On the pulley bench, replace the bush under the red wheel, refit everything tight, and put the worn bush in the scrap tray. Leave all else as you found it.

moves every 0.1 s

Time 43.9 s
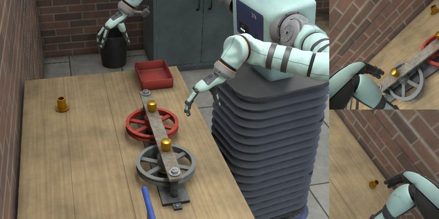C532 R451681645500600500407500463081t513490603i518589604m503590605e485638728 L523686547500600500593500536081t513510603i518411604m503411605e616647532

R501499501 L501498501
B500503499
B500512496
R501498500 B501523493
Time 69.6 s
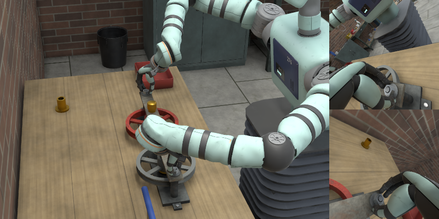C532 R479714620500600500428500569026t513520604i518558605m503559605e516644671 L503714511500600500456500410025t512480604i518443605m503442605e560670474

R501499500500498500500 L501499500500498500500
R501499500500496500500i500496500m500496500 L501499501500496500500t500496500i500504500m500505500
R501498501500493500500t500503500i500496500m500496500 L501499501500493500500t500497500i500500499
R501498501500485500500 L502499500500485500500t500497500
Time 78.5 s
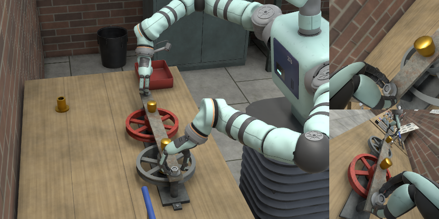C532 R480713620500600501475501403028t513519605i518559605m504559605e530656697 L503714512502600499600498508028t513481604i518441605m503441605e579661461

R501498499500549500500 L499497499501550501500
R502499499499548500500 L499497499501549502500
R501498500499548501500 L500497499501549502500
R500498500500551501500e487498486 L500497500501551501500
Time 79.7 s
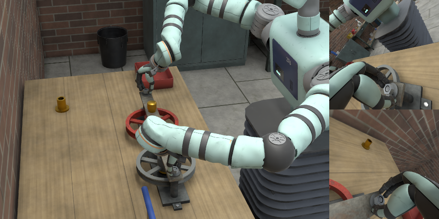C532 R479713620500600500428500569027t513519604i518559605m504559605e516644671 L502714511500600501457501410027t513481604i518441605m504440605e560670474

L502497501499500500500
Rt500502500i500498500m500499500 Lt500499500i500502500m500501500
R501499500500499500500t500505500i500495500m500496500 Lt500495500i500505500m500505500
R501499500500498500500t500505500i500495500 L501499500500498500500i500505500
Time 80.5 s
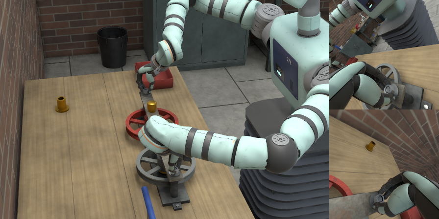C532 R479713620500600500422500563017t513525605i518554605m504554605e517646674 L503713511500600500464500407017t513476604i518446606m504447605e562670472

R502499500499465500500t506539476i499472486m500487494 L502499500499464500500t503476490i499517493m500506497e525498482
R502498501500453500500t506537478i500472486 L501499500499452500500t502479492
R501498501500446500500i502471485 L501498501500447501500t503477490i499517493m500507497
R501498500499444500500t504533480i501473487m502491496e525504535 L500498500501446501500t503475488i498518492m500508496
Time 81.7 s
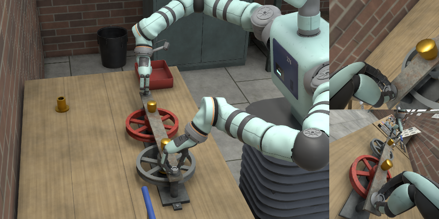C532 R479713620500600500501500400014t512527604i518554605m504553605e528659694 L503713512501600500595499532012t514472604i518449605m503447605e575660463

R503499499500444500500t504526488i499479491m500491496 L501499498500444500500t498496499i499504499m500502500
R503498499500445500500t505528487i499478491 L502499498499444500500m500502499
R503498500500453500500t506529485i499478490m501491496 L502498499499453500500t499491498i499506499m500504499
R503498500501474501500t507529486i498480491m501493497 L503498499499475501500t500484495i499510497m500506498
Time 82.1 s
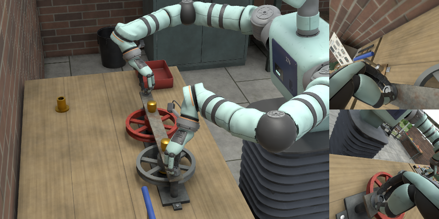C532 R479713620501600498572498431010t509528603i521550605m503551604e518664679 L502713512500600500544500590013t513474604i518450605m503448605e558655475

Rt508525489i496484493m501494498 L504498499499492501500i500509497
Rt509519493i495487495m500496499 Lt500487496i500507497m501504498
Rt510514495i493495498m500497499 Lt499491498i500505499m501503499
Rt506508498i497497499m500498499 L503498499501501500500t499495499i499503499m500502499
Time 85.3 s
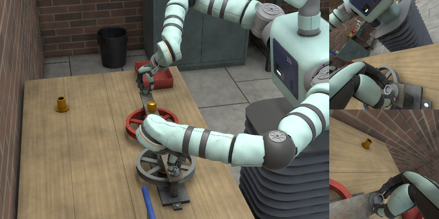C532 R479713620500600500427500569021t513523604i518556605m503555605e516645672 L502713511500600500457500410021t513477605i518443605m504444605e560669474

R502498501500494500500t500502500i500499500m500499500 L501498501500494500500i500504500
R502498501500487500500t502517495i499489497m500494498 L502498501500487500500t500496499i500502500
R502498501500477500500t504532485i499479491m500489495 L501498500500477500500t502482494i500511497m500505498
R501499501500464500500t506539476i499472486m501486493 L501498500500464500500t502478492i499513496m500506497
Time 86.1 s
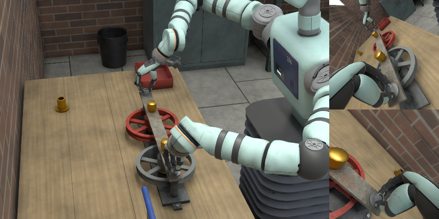C532 R480713620501600501403501478010t512529603i518554605m503550605e528652694 L503713511501600499552499415010t511472604i518447605m503450604e579666461

R501499500499446499500t503513495i499487496m500496498 L502498500500447501500m501506498
R501499500499449499500t504507498i498492497m501498499 L502499500501449501500t505478491i499515495m501504499
R501499500499451500500t503504499i499493498m501499500 L502499500501451500500t505483494i498512496m501502500
R501499500499451500500t502502500i499494499m501500501 L502499501500450500500t505490497i498508498m500501500
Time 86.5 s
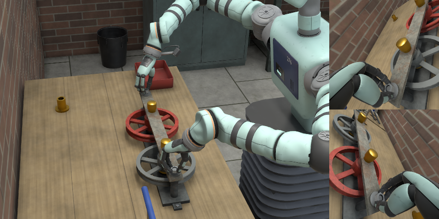C532 R479713620500600501447501415012t513528604i518555605m503550605e532653699 L503713511501600500597499475010t511471604i519447605m504451604e583660459

R502499499499448499500t501502500i499495499m500501500 L501499501500448500500t505493498i498506498m500499500
R502499499499445499500t501505499i499492498m500499500 L501499500500445500500t504495499i499505499m500499500
R502499500499444499500t501504499i500494498m500499499e475517469 L501499500499444500500t504497500i499504499e458495523
R502499500499444500500t501503499i500495499 L501498500498444500500i499503499m500499501
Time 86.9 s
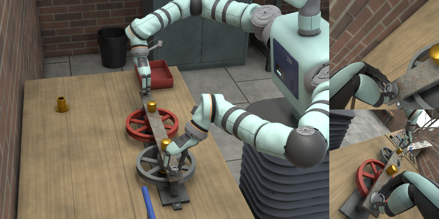C532 R479713620501600500524500403014t512527604i517554605m503552605e525661690 L503713511500600502585499553013t512473604i518446605m504449605e571659465

R502498500500444500500i500496499 L501498500498444499500t503495499i499504499m500501500
R502498500500455500500t502505499i500495499 L501497500498455499500
R502498500500477500500t503509497i500493498m500497499 L501497500498477500500t502496499i500502500m500500499
R502498500501494501500t502511497i500492497 Lt501496499i500501500m500499500
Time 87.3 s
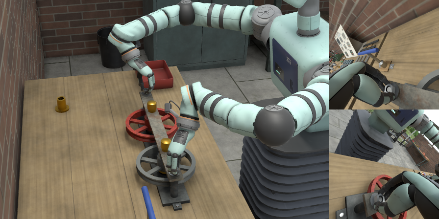C532 R479713620501600499576499435014t513526604i518553605m503551605e517664677 L503713511499600500538500592014t513475605i517447605m504450605e558653475

Rt502510497 Lt501497499
Rt502511497 Li500501499
Rt501506498i500496499m500499499 Lt501498500
R502498501501502500500t500501500i500499500m501500500 L501498500500502499500t500499500i500500501
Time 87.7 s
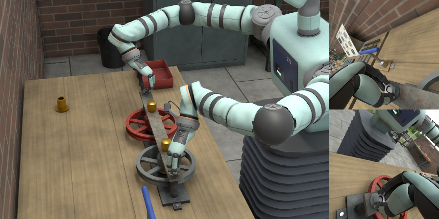C532 R479713620500600499577500436013t513526604i518553605m503551605e517664677 L503713511499600500538500593015t513475605i517446605m504449605e558652476

R502498501501504500500t500499500i500501500m500501500 L501498500500503499500t500501500i500499501
R502499501500506500500t500498500i500502500m500502500 L501498500500505500500t500501500i500498501m500498500
R502499501500511500500t500498500i500502500m500502500 L501498500500510500500t500502500i500497500m500497500
R502498500500519500500t501497500i500503500m500503500 L501499500500519500500t500502500i500496500m500496500
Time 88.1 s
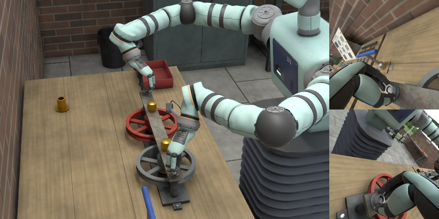C532 R479713620500600500570500429018t512524604i518555605m503553605e518664679 L503713511500600500546500589018t513477605i517445606m503448605e559654474

R501498500500530500500t501496500i500504500m500507500e511496521 L501499500500531500500t500505499i500496499m500494500
R502499500500543500500m500506500 L502499500500544500500t500504499
R502498500500552500500m500504500 L502499500501552500500t500502500
R501497500500555501500t500499500 L501498500501555501500
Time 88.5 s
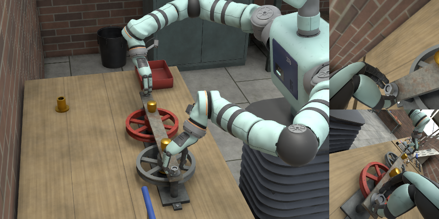C532 R480713620501600501517501401026t513520604i518559605m503559605e526660692 L503713511501600500589499546027t512481604i517441605m503442605e572660465

R501498501500555501500 L501498500501554501500
R501498500499552501500 L500499499500551501500m500499500
R501499499499548500500 L500499500501549500500
R501499499499547500500 L500499500501548500500
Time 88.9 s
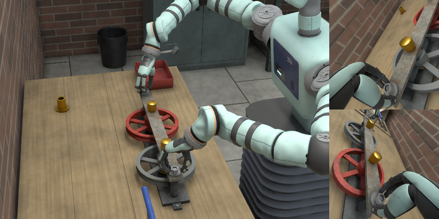C532 R480713620501600501442501418027t513520604i518559605m503559605e532652699 L503713511501600499595499470027t512481605i517441605m503441605e583661459

R501498500500548500500e494493492 L499498500501548501500
R500498500500551501500 L499498500501550500500
R500498500500554501500 L500498500501554500500
R500497500500556501500 L501499501501555500500
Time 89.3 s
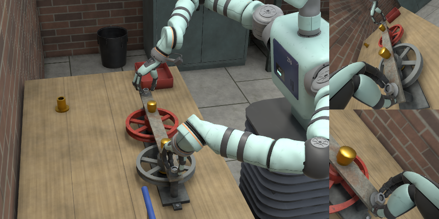C532 R480713620501600500402501481027t513520604i518559605m503559605e528650693 L503713511500600499548499413027t512481605i517441605m503441605e579666461

R500498500501556501500e472492457 L502499502501556500500
R500498500501556500500 L502498502500556500500
R501498500501554500500 L501498501499554500500e458499530
R501497501502537500500 L501498501499537500500
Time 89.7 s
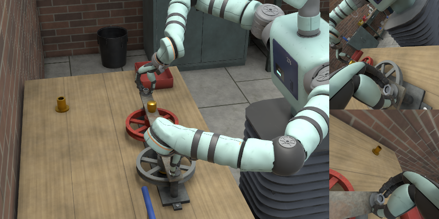C532 R480713620500600499420501560027t513520604i518559605m503559605e517646675 L503713511500600501468501405027t512481605i517441605m503441605e563669471

R501497501502515500500 L501497501499515500500
hold
R502498500500500500500
Rt500502500i500499500m500499500 Lt500497499i500501500m500501500
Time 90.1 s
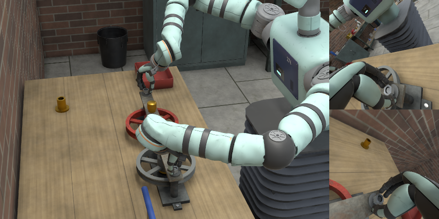C532 R480712620500600500428500570027t513520604i518559605m503559605e516644671 L503713511500600500456500410027t512481605i517441605m503441605e560668474

R501499500500499500500t500505500i500495500m500495500 Lt500493499i500504500m500504500
R501499501500498500500 L501500500500498500500
R501499501500496500500t500505500i500495500m500495500 L502499501500496500500t500496500i500504500m500504500
R501498501500494500500t500502500i500498500m500499500 L502498501500494500500t500498500i500504500m500504500
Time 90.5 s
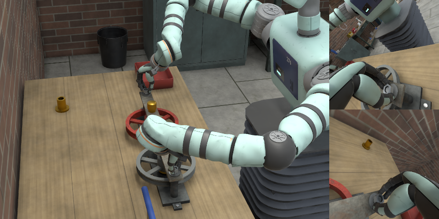C532 R479713620500600500426500567018t513524604i518554605m503555605e516644672 L503713511500600500459500409018t512475604i517444605m503444605e561669473

R501498501500487500500t501517494i499489496m500495498 L502498501500486501500t501493498i500505499m500502500
R501499500500477500500t504534483i499477490m501489495 L501498501500477501500t503477490i500514494m500506497
R502499500499464500500t506542472i499471484m501485493 L501498500500464500500t505465481i499522489m500510495
R502498501499452500500t506539475i500472485m501489495 L502498501500452500500t507463478i499524488m500511495
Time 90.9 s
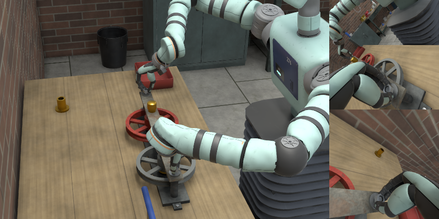C532 R480713620501600500407501538012t512528603i515553605m503551604e520648681 L503713511500600500493500400011t511472603i519447604m503448604e568669468

R502498501499446500500t506538477m501488495 L502498501500446500500t508461474i497527485m501512494
R501498501500445500500t506535480i500474487m501489495 L502497501500445501500t511462474e530482484
R501498500500446500500t506529485i499478490m500491496 L501497501500447501500t512465477i497524487m501511495
R501499500499448500500t507523490i499483493m500493497 L501498501501449501500t513470483i497521490m500509496
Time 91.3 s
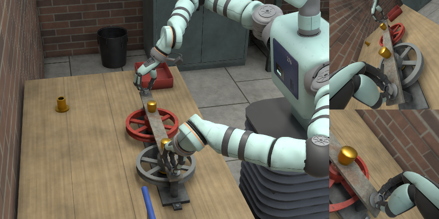C532 R480713620501600501405501468011t510529603i518553605m504552604e530651696 L503713511500600498560498420008t506469602i520449604m504448604e582662460

R501499500499450499500t506515494i499488496m500496498 L501498501501450500500t513476488i497517493m500507497
R501499500499452500500t506509498i499492498m500498500 L501498501500451500500t513481492i498513495m501504499
R501499500499451500500t505504499i499494499m500499500e494517496 L501498501500451500500t512487496i498509497m501502500
R501498500500448500500t505504499i499495499 L501498501500448500500t510490497i499508497m501500500
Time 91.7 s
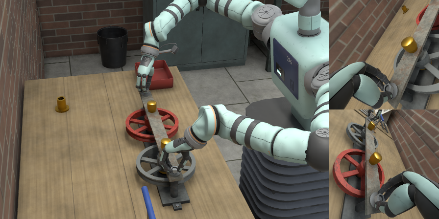C532 R479713620501600501461501408013t512527604i518554605m503551604e531655698 L503713511501600500600499492011t511471603i519446605m504449604e582658460

R502499499500445500500t504504499m500501500 L500499501500445500500t508491497i498508498
R502499499499444500500t503505499i499494498 L500499501499444500500t506488496i499511496
R503499500499444500500t502511497i500491497m500499499 L500498501499444500500t505479492i499516494m500503499
R503499500500444500500t503518494i500488496m501496498 L500498501498445500500t506469483i499523489m500507497
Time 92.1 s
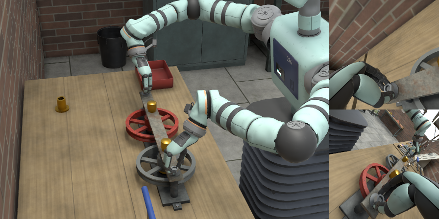C532 R479712620500600499542499409015t513526604i517553605m503552605e522663687 L503713511500600501573499569012t514472603i518446604m504448604e566657468

R502498500501452500500t503524490i500484494m501493497 L500498501498454500500t507463476i499527486m500510495
R501498500501474500500t503525489 L500498500498475500500t507464477m500508496
Rt502524490m500492497 L500498499499492499500t508464478i497527486m500510496
R502498499t500521492i498489496m500493498 Lt508466480i498526488m501509496
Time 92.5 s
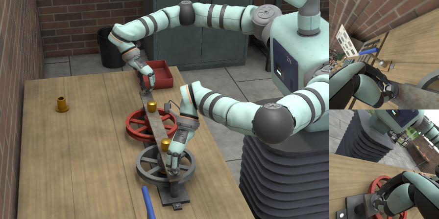C532 R480712620501600499576498435010t516528604i519549604m504552604e517665677 L503713512499600500538500593010t512471603i518447604m503450603e557652476

Rt500519493i498490496 Lt507469484i498523490m501507497
Rt500512496i499494498m500496499 L500498499t504481492i499514495m500504498
R501498499501501501500t500503499i500499499m500500499 L500498499500502500500t500496499i499502499m500501500
R501499499501503501500t500500499i501501500m500501500 L500498499500503500500t500501500i499499500m499499500
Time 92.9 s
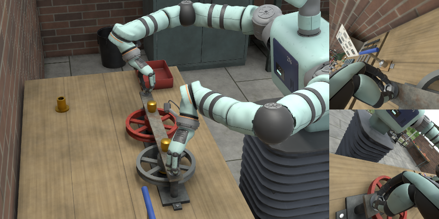C532 R480712620500600499576499435012t516527604i519550605m503551604e517664677 L503713512499600500538500592011t512472603i519447605m503450603e557653476

R501499499501505500500t500499500i501502500m500502500 L500498499500505499500i499498500m500498500
R501498499501509500500t500499500i500502500m500503500 L501499500500510499500t501501500i500498500m500497500
R501498500501518500500t500499500i500503500m500503500 L501499500500518500500t501501500i500497500m500497500
R502499500501529500500t499496500i500506500m500505500e511496521 L501499500500529500500t501506500i500495500m500494501
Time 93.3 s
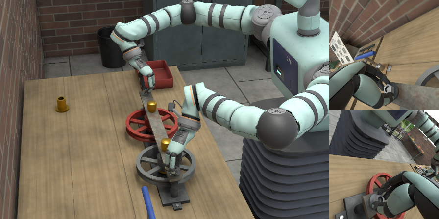C532 R480712620500600500568499427016t516524604i520552605m503554604e519664681 L503713512500600500549500587016t512475604i519444605m503448604e560655473

R502499500500542500500t498495500i499507501 L502499500500543500500t500507500m500492501
R501498500500552501500m501504501 L502499499500552500500
R501498501500555501500t498498500 L502498499500555500500t500502501i499500501m501498501
R501499501500555500500 L502498499500555500500i499501500
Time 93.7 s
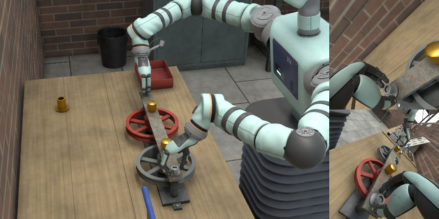C532 R480713620500600501498501400027t514520604i519559605m504559605e528660695 L503713512501600499596499529029t512481604i518440605m503440605e575661463

R501499500500553500500i499500500 L501499499501553500500
R501499500500550501500t499500500 L500499499501551500500
R501498500499549500500 L500498499501550500500
R501498500499550500500e494493492 L499498500501550501500
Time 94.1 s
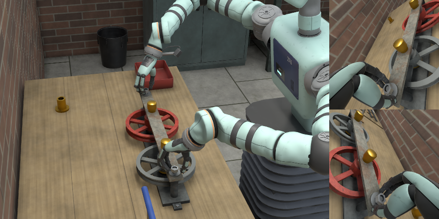C532 R480713620501600501428501430027t513520604i518559605m504559605e532652699 L503713511501600498588498453027t513481605i518441605m504441605e584660459

R500498500500553501500 L500499500501552500500
R500498500500555501500 L500498500501554500500
R500498500500556501500 L500498501501555500500
R500498500501556501500e472492457 L501498502500556500500
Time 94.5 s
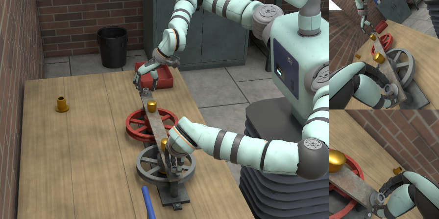C532 R480713620501600499400501493027t513520604i518559605m504559605e525651690 L503713511500600499537499407027t513480605i518441605m504441605e575667463

R500498500502556500500 L501498502500556500500
R501498500502553500500 L501498501500553500500
R501497501501534501500 L501498501499534500500
R501497501501513500500 L502498501498513500500
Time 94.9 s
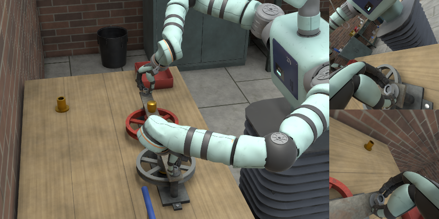C532 R479713620500600499427500568027t513520604i518559605m504559605e517645673 L502713511500600501458501409027t513480605i518441605m504441605e561669473

hold
L502498501
Rt500502500i500497500m500498500 Lt500497500i500501501m500502500
R501499500500499500500t500505500i500495500m500495500 L500499500500499500500t500494500i500504501m500505500
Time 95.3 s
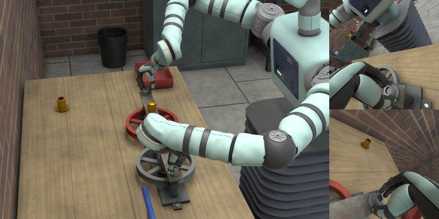C532 R480712620500600500428500570027t513520604i518559605m504559605e516645672 L503713511500600500456500410026t513480605i518441605m504441605e560669474

R501499500500498500500i500494500 L501499500500498500500t500494500i500504500
R501499501500496500500t500504500i500495500m500495500 L502498500500496500500t500495500i500506500m500505500
R501498501500493500500t500499500i500498500m499500500 L502498501500493500500t501488497i500509498m500504499
R502498500500485500500t501513496i500490497m500496498 L501498501500485500500t503476490i499516494m500508497e508498493
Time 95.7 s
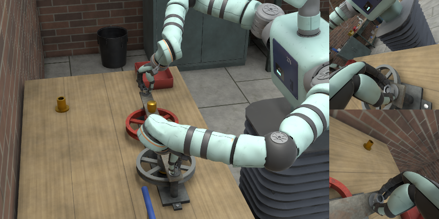C532 R480712620500600500424500565018t513524604i518555606m504554605e517646673 L503713511500600500462500408016t512475605i518447606m504447605e561669473

R502497500500476500500t502524490i499483493m500493496 L501498501500476500500t502480492i499512495m500505497
R502497501500463500500t503528487i499480491m500491496 L501498501500463500500t502484495i500510497m500504499
R502497502499452500500t503529486i499478490m500491496 L501498501500451501500t502486496i500510497
R502496503499446500500t504532482i499475488m501488495e526509541 L502498501500446501500t503484495i500512496
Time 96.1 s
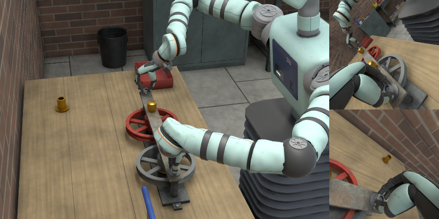C532 R480712619501600500402501517011t515529603i517553605m503552604e523651686 L503713511500600499515499401012t512473604i518447605m504449605e572667465

R502497503499444501500t503534479i499473485m501487493e526502534 L501498501500445501500t503485495i499511497
R502497503499445500500i502471484m501486493 L501498501500446500500t503488496i499509497m500502499
R501499503500446500500t496523487i500475488 L501499501500447500500t502492497i499506498m500501499
R500499504500448500500t494516492i499481491m502490495 L500499501500449500500t502495499i499505499
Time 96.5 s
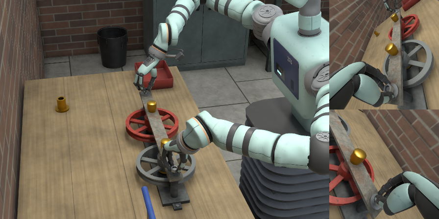C532 R480712619501600501421502439004t519536600i518551604m502553605e532651698 L503713511501600499583499444013t512473604i518447605m504448605e583659460

R499499504499450501500t492510496i499486494m502492496 L500499501500450501500t502496499i499504499m499500500
R498500504499449501500t491503499i498492497m502494497 L500499501500448501500t502494499i499506498m500501500
R498500503499447500500t497503499i497498499m501496498 L499499501500446501500t502491498i499509498
R497501503499445500500t497500500i498500500m501497499 L498499501500444500500t501492498i499508498
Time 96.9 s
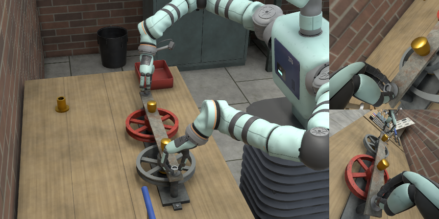C532 R481711620500600501487501401005t516533602i518547603m503553604e529657696 L503713511500600500598500518013t513473604i518446606m503448605e577658462

R497501502499444500500t498502499 L498499501499444500500t501494498i499507498
R497501501499444500500t498506498i500496499m500496499 L499499500499444499500t501495498i499505498
R498501500500445500500t499514493i500490496m500493497 L499498499499445499500t502496499m500499500
R499501499500459500500t500520490i499487494m500492496 L500498499498459500500t502496499i500503499
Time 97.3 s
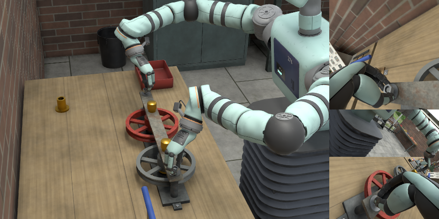C532 R480711621500600499565500424005t517533602i518548603m504553604e519663681 L502713512500600501553499585014t512475604i518448605m503448605e560655473

R500500498501481500500i499487494 L500498499498481500500t503491498i500505499m500501500
R501499498501495500500m500492497 Lt503485496i500508498m500504499
Rt499517491i500489495m501493497 Lt504480493i499511496m500505498
R500500498t498514493i499491496m501494498 Lt504483494i499510496
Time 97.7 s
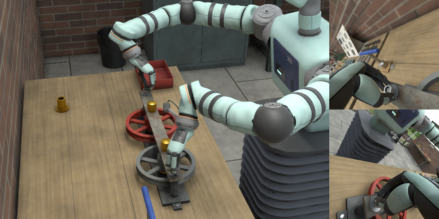C532 R480711621500600500577500436004t518533602i518547603m503552604e517663677 L502713512499600499538501593013t512474604i518448605m503449605e557652476

Rt497511496i499494498m501496499 Lt504487496i499507497m500501499
Rt497508497i499496499m500497499 Lt503491498i500505499
R500500498500501500500t497505498i499498499m500498499 Lt501495499i500503499
R500500498500502500500t496497500i500504501m500502500 L500499499501501499500t499500500i500501500m500501500
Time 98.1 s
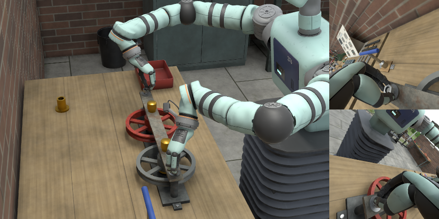C532 R480711621500600500576500436004t518533602i518547603m503552604e517663677 L502712512499600499538501593014t512475605i517448605m503449604e557652476

R500500498500504500500t495489502i500510502m500506501 L500499499501504499500t499500500i500499500m500499500
R500500498500506500500t495487502i500512502m500507501 L501499499500506500500t500501500i500498500m500498500
R501500499500512500500t496486503i500511502 L501499500500512500500t500501500m500497500
R502499500500521500500t498491501e507497515 L501498500500521500500t500502499i500496500m500496500
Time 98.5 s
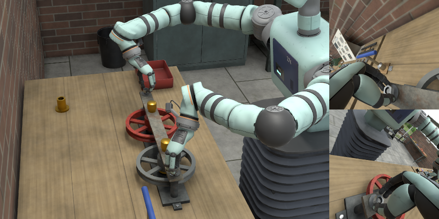C532 R480711620500600500571500430022t513523604i518556605m503558605e518663680 L502713511500600500545500590017t511477605i517447605m503448604e559654474

R502498500500533500500t499497500i500501500 L502498501500533500500t501504499i500495500m500494500
R502498500500546500500t500501500 L503499500500545500500m500495501
R502498500500553500500 L502499500501553500500e539510475
R502499500500555500500 L502498500501556500500t501501500m500498501
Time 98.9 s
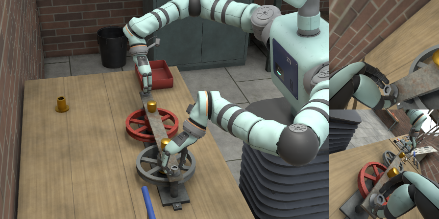C532 R480712620501600501512501401028t512519605i518559605m503559605e526660693 L502713512501600500590499543026t512481604i518442605m503442605e572659465

R501499500500554501500 L502498500500555500500
R500500500500552501500 L501499499501552500500
R501500499499550500500 L500499499501550500500
R501499499499550500500 L499499499501550501500
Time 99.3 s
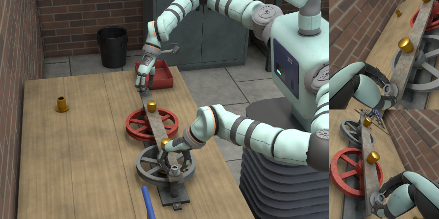C532 R480712620501600501438501422028t512519605i518559605m503559605e532652699 L503713511501600498594498465027t513481604i518441605m503441605e583659460

R501499500500551501500 L499498500502551501500
R500498500500553501500 L500498500501552500500
R499498500500555501500e477498472 L501498500500554500500
R499499500500556501500 L501498501501556500500
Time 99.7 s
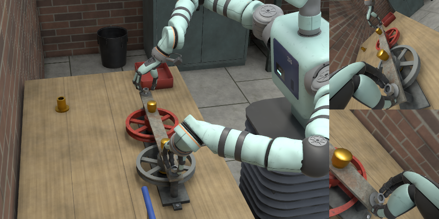C532 R480712620501600499401501489028t512519605i518559605m503559605e527650692 L503712511500600499541499409027t513481604i518441605m503441605e577665462

R499499500501556501500 L501498501501556500500
R500499500502556500500e475484451 L501498501500556500500
R501498501502548500500 L501498501499549500500
R502497501502527501500 L501498501499528500500
